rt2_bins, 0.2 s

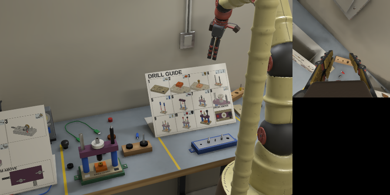R 705 -216 300, 34 -10 -93, 63 -72 31, 56. Base. Camera -503 656 765, 83 -33 -44, -39 -92 -3

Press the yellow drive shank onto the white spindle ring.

0 135 91 101 128 128 119 148 128 128 128
